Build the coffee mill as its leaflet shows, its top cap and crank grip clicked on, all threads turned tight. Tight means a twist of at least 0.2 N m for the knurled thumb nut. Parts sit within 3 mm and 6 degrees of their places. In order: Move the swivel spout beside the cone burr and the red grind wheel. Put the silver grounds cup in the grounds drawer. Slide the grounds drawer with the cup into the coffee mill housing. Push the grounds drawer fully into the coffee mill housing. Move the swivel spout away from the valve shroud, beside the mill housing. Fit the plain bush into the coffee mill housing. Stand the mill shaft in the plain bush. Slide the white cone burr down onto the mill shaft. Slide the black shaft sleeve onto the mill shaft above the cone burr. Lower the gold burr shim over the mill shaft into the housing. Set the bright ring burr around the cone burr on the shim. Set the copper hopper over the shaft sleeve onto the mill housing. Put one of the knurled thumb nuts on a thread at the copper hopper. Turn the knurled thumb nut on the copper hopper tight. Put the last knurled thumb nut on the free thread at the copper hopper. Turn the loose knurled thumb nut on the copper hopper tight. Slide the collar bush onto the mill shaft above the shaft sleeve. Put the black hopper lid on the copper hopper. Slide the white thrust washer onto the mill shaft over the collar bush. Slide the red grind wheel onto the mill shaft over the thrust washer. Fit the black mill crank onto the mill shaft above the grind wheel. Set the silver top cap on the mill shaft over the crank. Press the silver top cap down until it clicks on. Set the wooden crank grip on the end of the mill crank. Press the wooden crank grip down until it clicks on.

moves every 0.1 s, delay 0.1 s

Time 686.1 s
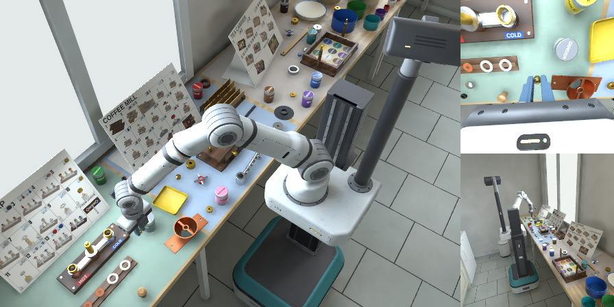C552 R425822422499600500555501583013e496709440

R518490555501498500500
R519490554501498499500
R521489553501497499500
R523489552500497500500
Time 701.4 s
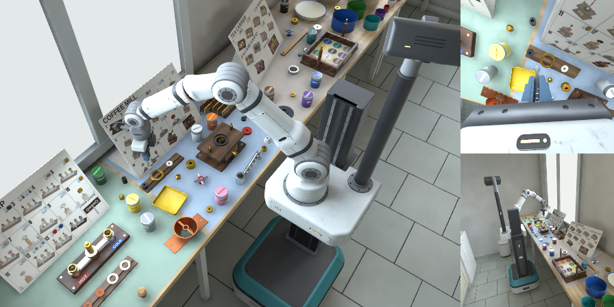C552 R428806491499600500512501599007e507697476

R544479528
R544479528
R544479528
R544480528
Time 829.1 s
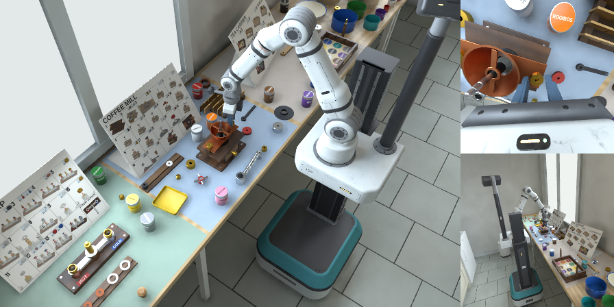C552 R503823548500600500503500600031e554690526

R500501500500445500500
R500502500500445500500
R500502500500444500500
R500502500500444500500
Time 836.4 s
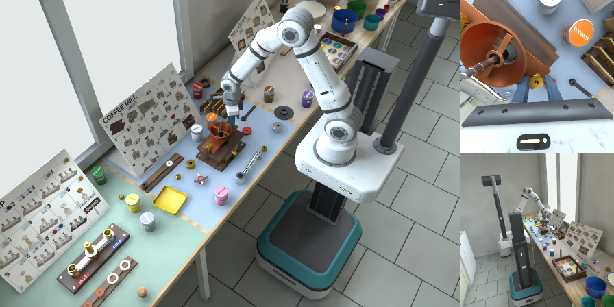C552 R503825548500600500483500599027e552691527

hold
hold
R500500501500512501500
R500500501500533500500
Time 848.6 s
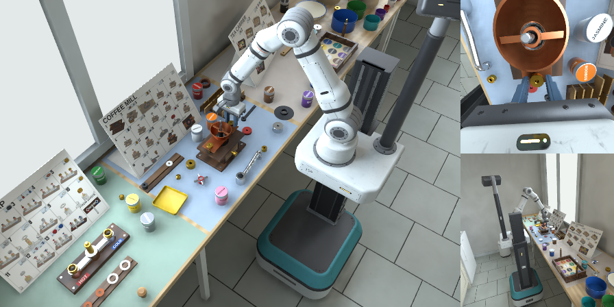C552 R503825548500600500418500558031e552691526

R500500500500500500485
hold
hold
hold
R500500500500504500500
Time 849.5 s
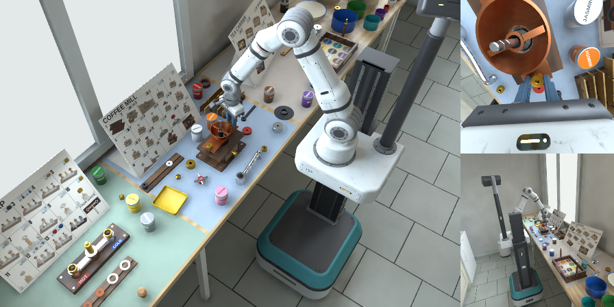C552 R503825547500600500447500585024e552691526

R499500500500555500500
R499500501500555500500
R499500501500555500500
R499500501500555500500
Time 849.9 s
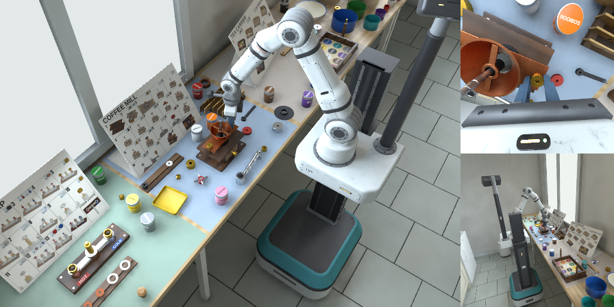C552 R503825547500600500522500598024e552691526

R499500501500555500500
R499500501500555500500
R500500502500556500500
R500500502500556500500
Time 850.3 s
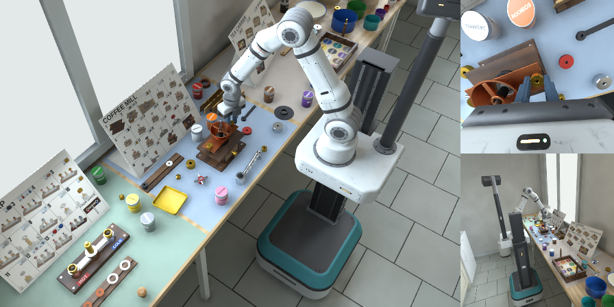C552 R503825547500600500589500545024e552691527

R500500502500555500500
R500500502501555500500
R500500502501555500500
R501500502500555500500
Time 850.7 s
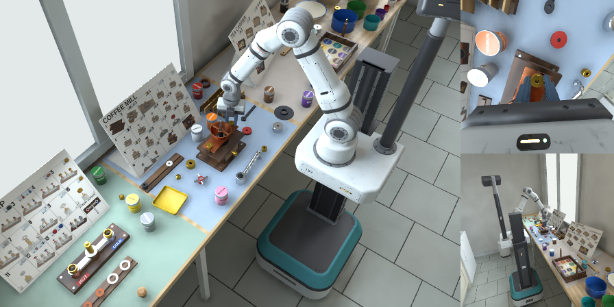C552 R503825547500600500595500469024e552691526

R501500502500555500500
R501500502500556500500
R501500502500556499500
R501500502500552499500
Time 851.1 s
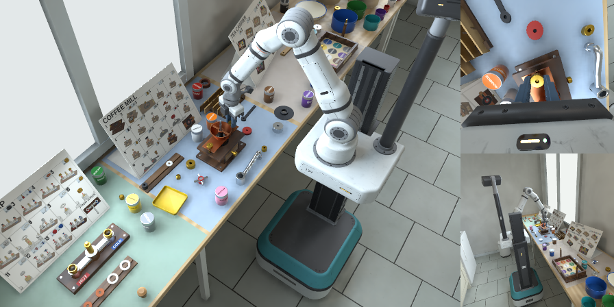C552 R502825547500600500553500415024e552691527

R502500501500533499500
R502500501500513500500
hold
hold
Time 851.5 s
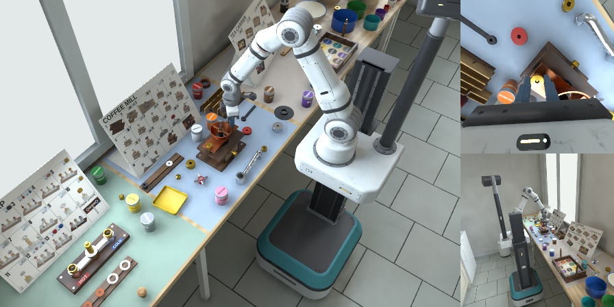C552 R502825547499600500516500401024e552691527

R502500501500500499510
R502500501500500499507
hold
R500500500501499500500
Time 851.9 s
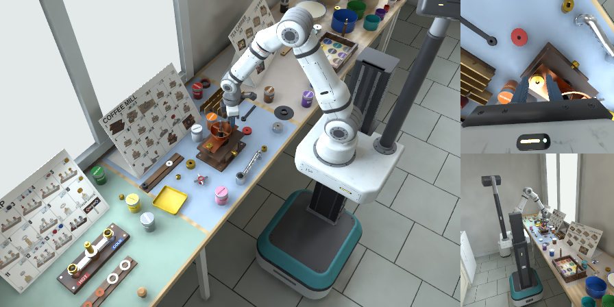C552 R503825547500600500516500401034e552691527

hold
R500499500
R500498500500496500500
R500498500500478500500
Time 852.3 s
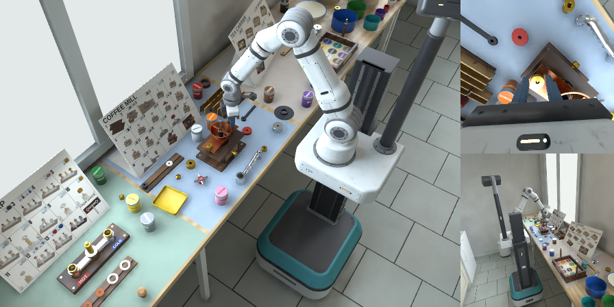C552 R503825548500600501518501402031e552691526

R500498500500458500500
R500498500500447500500
R500498500500445500500
R500498500500445500500
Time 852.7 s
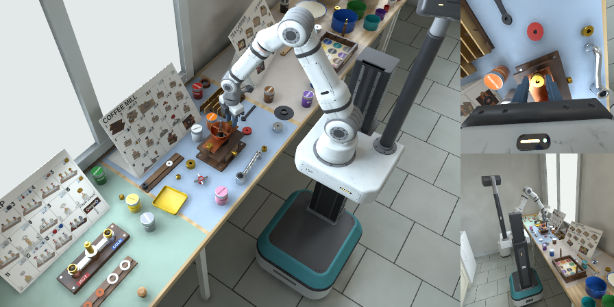C552 R503824547500600501575501434031e553690526

R500498500500445500500
R500497500500445499500
R500498500500445499500
R500499500500445500500
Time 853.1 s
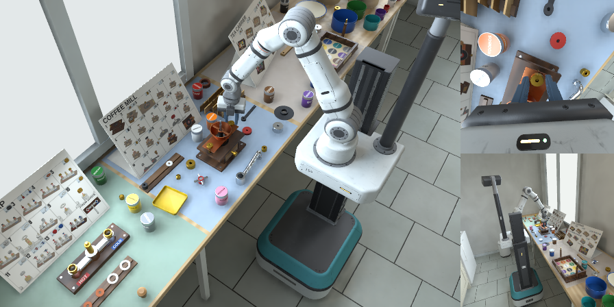C552 R503823548500600501600500497031e553690526

R500499500500445500500
R501499500500445500500
R500500500500445500500
R500500500500445500500
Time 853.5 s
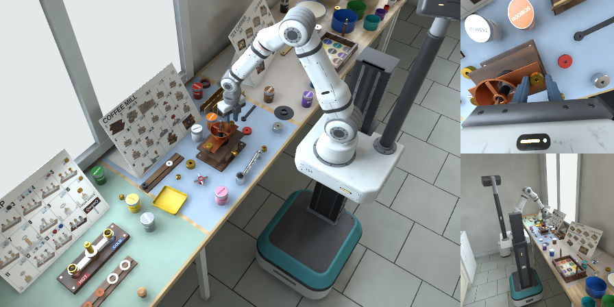C552 R503823547500600500573500568031e553690526

R500500500500445500500
R500500500500444500500
R500500500500444500500
R500501500500445500500
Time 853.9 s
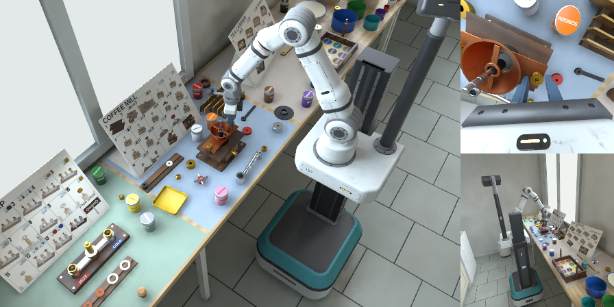C552 R503823547500600500503500600031e553690526

R500501500500445500500
R500502500500445500500
R500502500501445500500
R500502500501445500500
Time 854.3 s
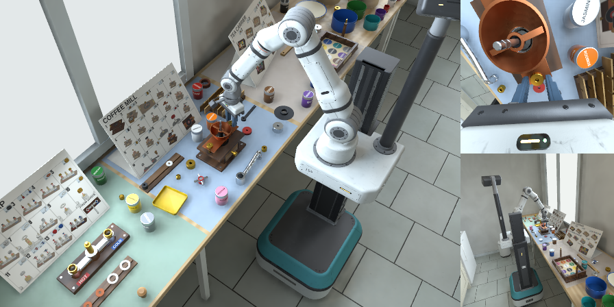C552 R503824547500600500432500573031e553690526

R500502500500445500500
R500502500500445500500
R500502500500448500500
R500502500500466500500
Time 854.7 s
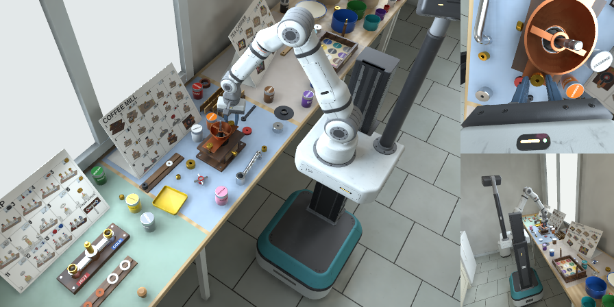C552 R503825548500600500400500504031e552691526

R500501500
R500500500500498500500
hold
R500500500500500500485
hold
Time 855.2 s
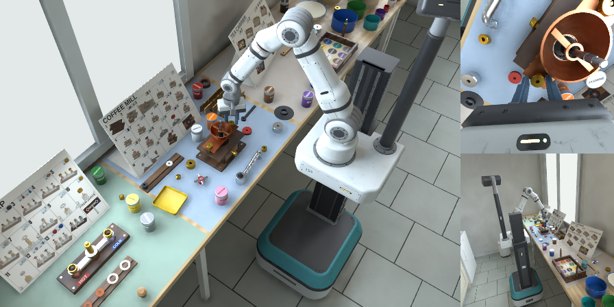C552 R503825547500600500401500483031e552691527

hold
hold
R501500500500512500500
R501500500500533500500
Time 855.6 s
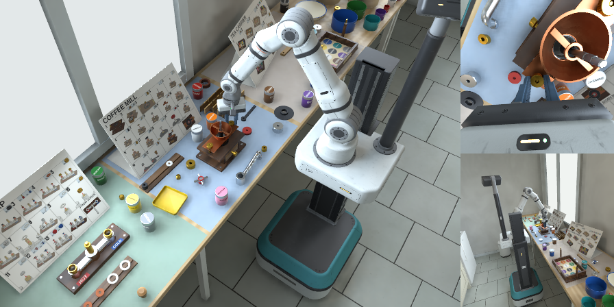C552 R503825547500600500401500483024e552691527

R501500500500549500500
R500500500500554500500
R500500500500555500500
R500500500500555500500
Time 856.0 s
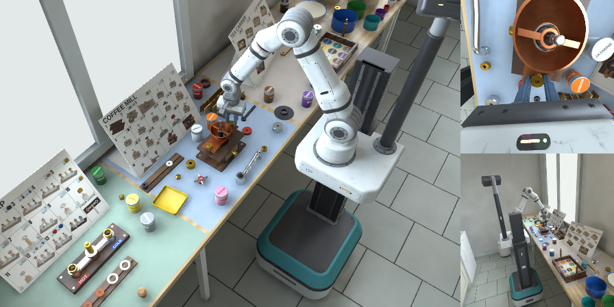C552 R503825547500600500413500549024e552691527

R500500500500555500500
R500500500500555500500
R500500500500556500500
R500500501500556500500
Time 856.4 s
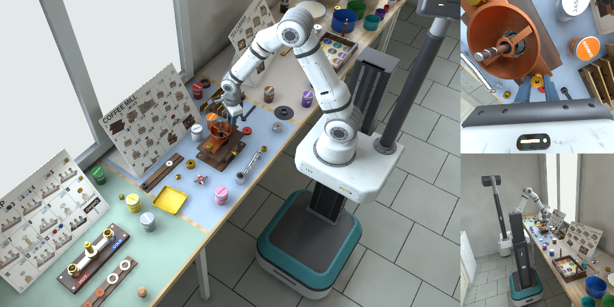C552 R503825547500600500463500593024e552691527

R500500501500555500500
R500500501500555500500
R500500501500555500500
R500500501500555500500
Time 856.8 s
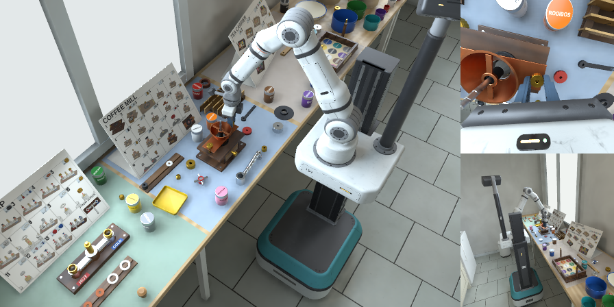C552 R503825547500600500540500592024e552691526

R500500501500556500500
R500500501500556500500
R500500502500555500500
R500500502500555500500
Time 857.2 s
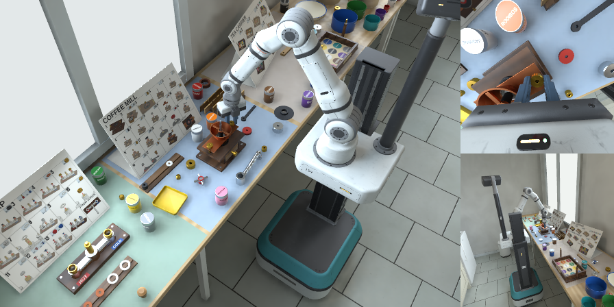C552 R503825547500600500596500527024e552691526

R500500502500555500500
R500500502500555500500
R501500502500556500500
R501500502500556500500
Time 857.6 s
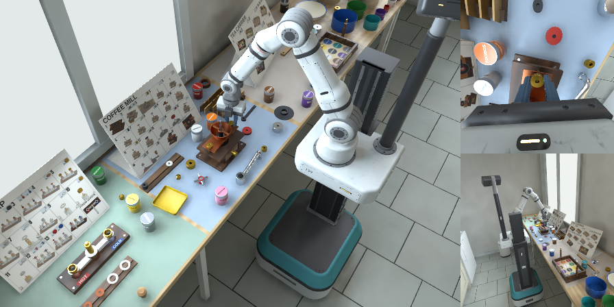C552 R503825547500600500587500451024e552691527

R501500502500555500500
R501500501500555500500
R501500501500544500500
R501500501500523500500
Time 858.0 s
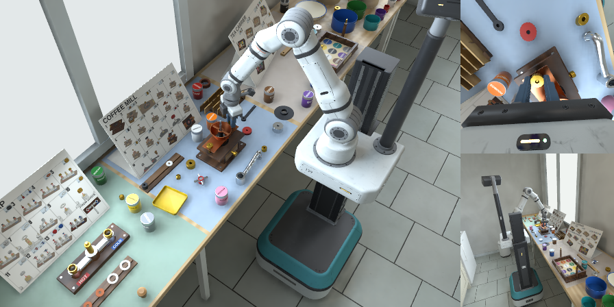C552 R503825547500600500528500404024e552691527

hold
hold
R501500501500499500510
R501500501500499500507
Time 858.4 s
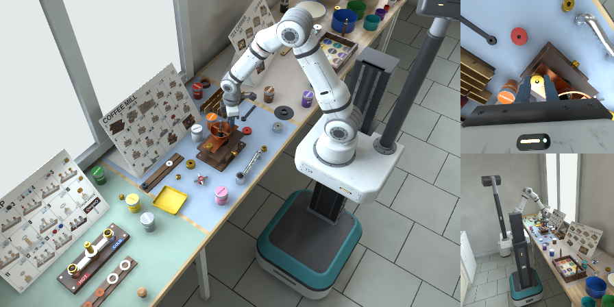C552 R503825547500600500516500401024e552691527

hold
hold
hold
hold
R500499500500497500500
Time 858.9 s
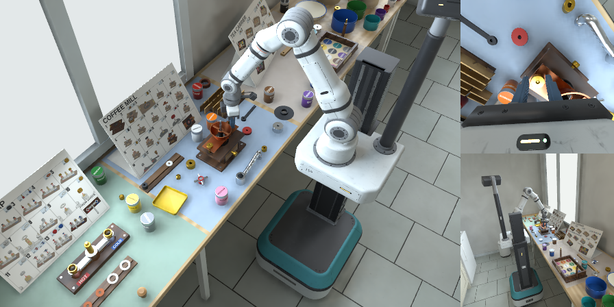C552 R503825547500600500517500401031e552691527

R500498500500478500500
R500497500500458500500
R500497500501447500500
R500498500501445500500
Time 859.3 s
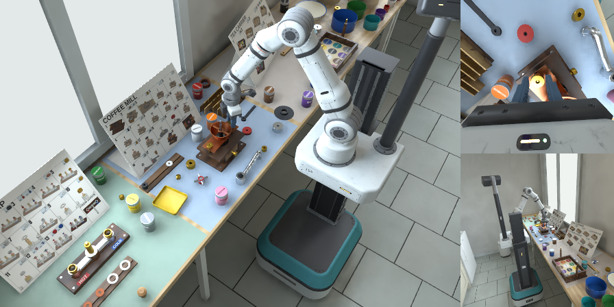C552 R503825548500600500553500415031e552691526

R500498500500445500500
R500498500500445500500
R500498500500445500500
R501498499500445499500
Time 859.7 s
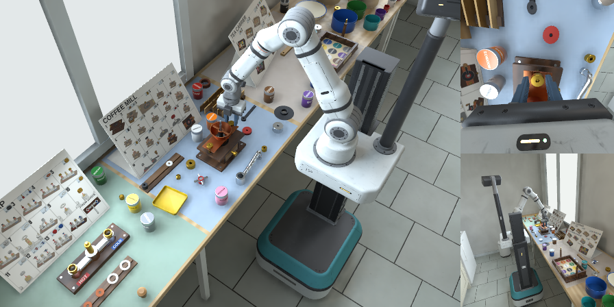C552 R503824548500600500595501468031e553690526

R500498500500445499500
R500499500500445500500
R500500500500445500500
R500500500500445500500
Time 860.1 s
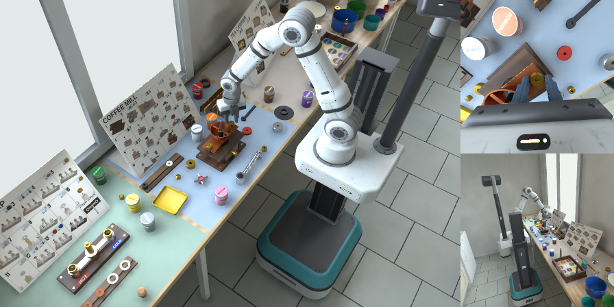C552 R503823547500600500585500553031e553690526

R500500500500445500500
R500500500500445500500
R500500500500444500500
R500500500500444500500
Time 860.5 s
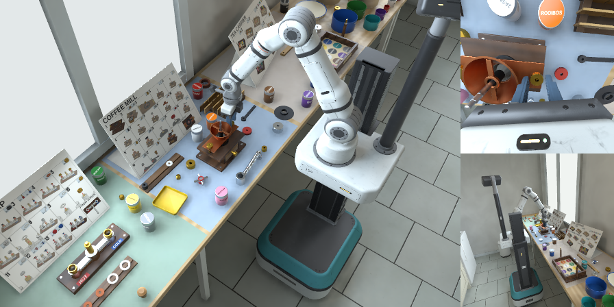C552 R503823547500600500523500597031e553690526

R500501500500445500500
R500502500500445500500
R500502500500445500500
R500502500500445500500
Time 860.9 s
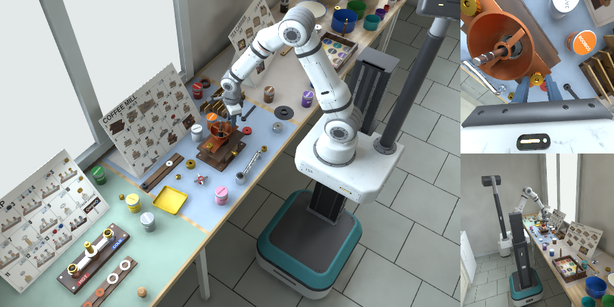C552 R503824547500600500456500590031e553690526

R500502500500445500500
R500502500500445500500
R500502500500445500500
R500502500500448500500
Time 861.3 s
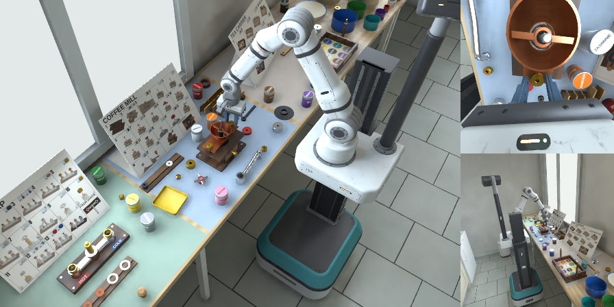C552 R503825547500600500405500532031e552691527

R500501500500466501500
hold
R500500500500498500500
hold
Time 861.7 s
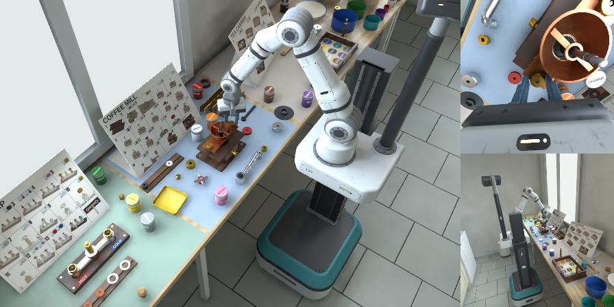C552 R503825547500600500401500483031e552691527

R500500500500500500485
hold
hold
hold
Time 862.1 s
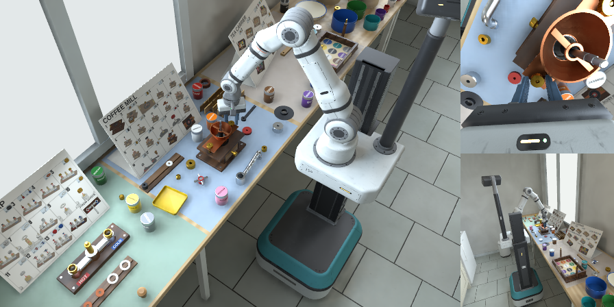C552 R503825547500600500401500483025e552691527

hold
hold
R501500500500512500500
R501501500500533500500
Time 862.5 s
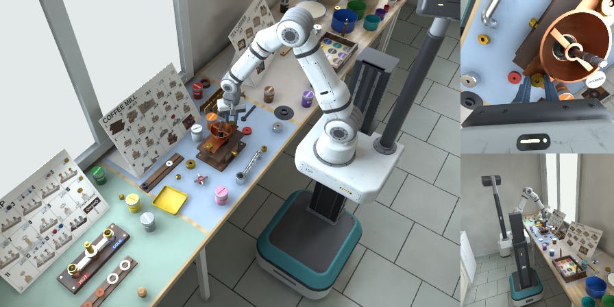C552 R503825547500600500401500488024e552691527

R501501500500550500500
R500501500500556500500
R500501500500557499500
R500501500500557499500
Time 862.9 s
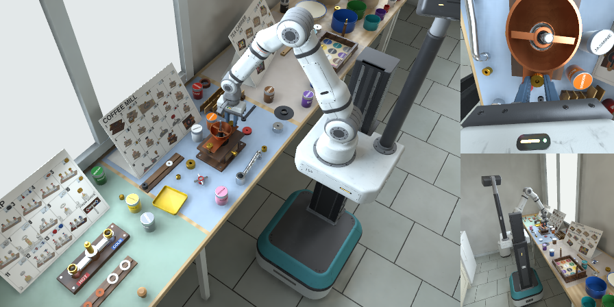C552 R503825547500600500413500550024e552691527

R500501500500557500500
R500501500500556500500
R500501501500556500500
R500501501500557500500
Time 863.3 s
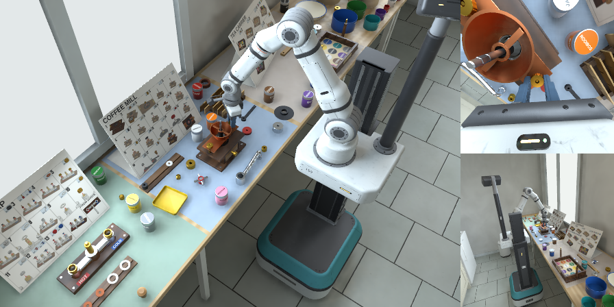C552 R503825547500600500475500597024e552691527

R500501501500557500500
R500501501500557500500
R500501501500557500500
R500501501500557500500
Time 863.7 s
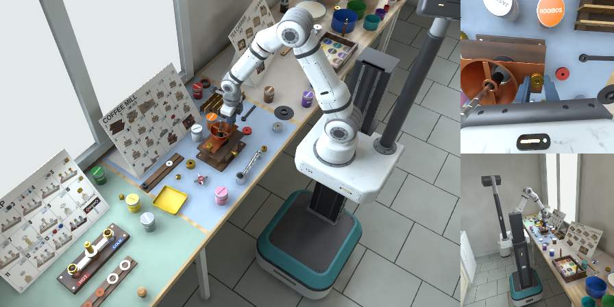C552 R503825547500600500553500585024e552691526

R500501501500557500500
R500501501500557500500
R500501501500557500500
R500501501500556500500
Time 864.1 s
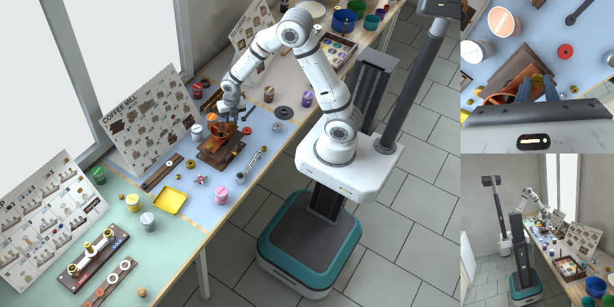C552 R503825547500600500598500521024e552691526

R500501502500556500500
R501501502500557500500
R501501501500558500500
R501501501500558500500
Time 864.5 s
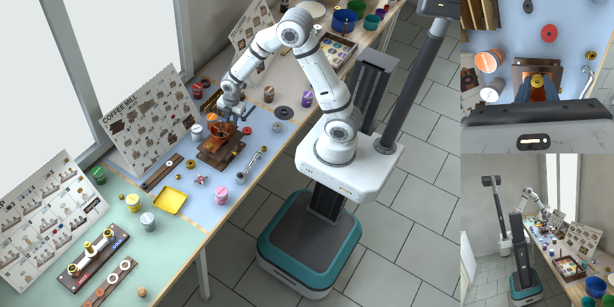C552 R503825547500600500584500445024e552691527

R500501501500546500500
R500500500500524500500
R499500500500508500500
hold
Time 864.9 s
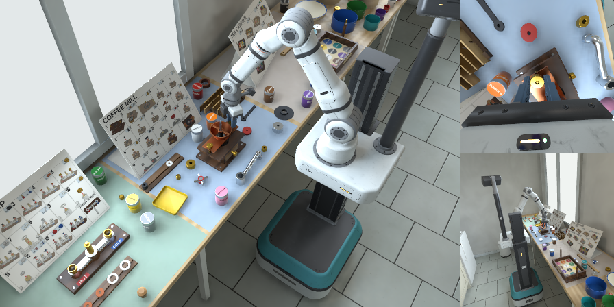C552 R503826547500600500546500411026e552691527

hold
R499500500500500500510
R499500500500500500505
hold
hold
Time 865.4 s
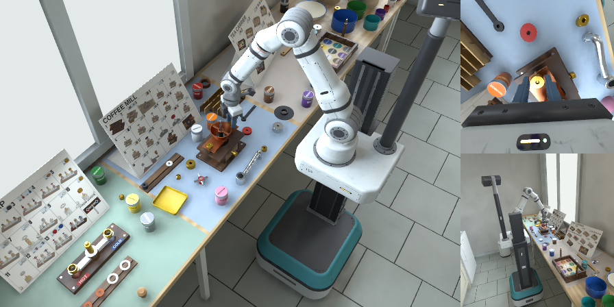C552 R503826547500600500546500411031e551691527

R501500500
hold
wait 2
R500492500
R501483499501500500507
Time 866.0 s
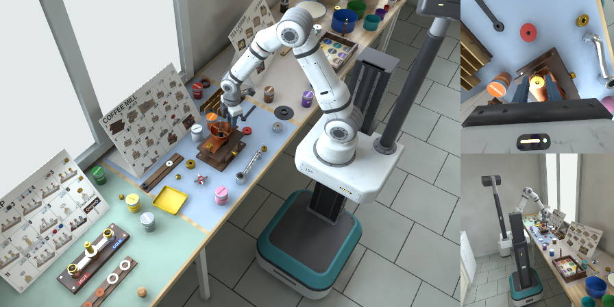C552 R503825547500600500546500411031e552691527

R507472491501498500500
R515467480500497500500
R522470468500495500500
R524479459500494500500
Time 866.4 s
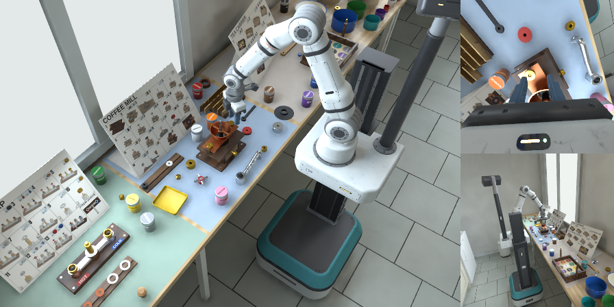C552 R507814542500600501548501412038e560685522

R518492452500492500500
R509502448500492500500
R499511448500492500500
R493515452499493500500
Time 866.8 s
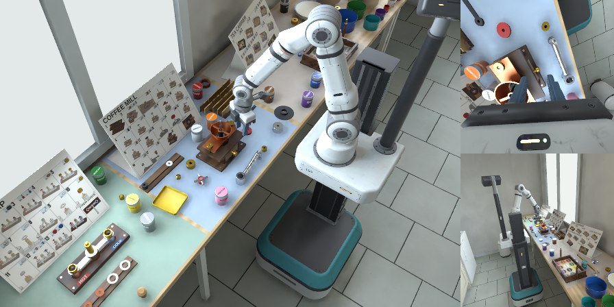C552 R513812523499600501557502418038e570680512

R492514464499495500500
R494510477499497499500
R496505489
hold
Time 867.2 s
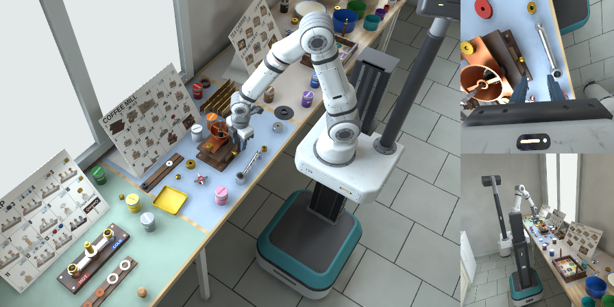C552 R511817509500600501563501422038e563682506

hold
hold
B499500500
B494500500
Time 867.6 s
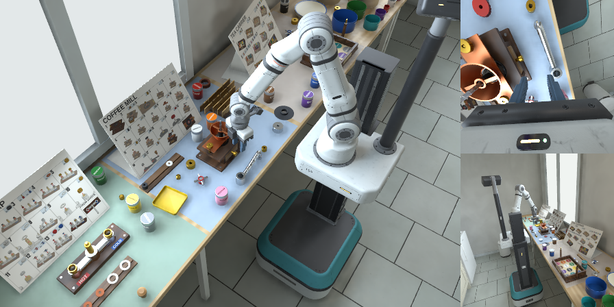C552 R511817509500600500563500422038e563682506

B487500500
B480500500
B474500500
B468500500
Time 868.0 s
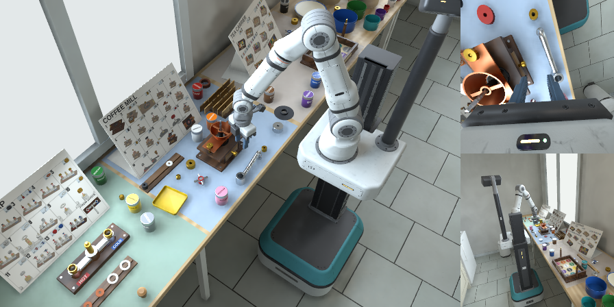C552 R514817514500600500563500422038e566682510

B462500500
B456500500
B452500500
B448500499
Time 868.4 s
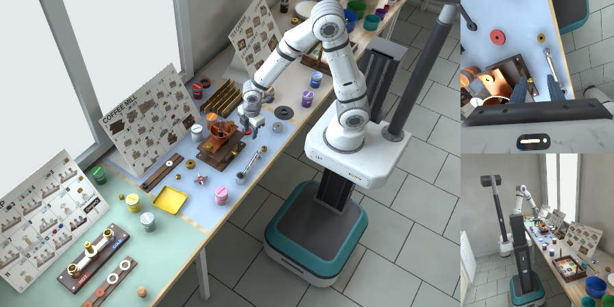C552 R524817527500600500563500422038e575682522

B445500499
B443500499
B442500499
B441500499
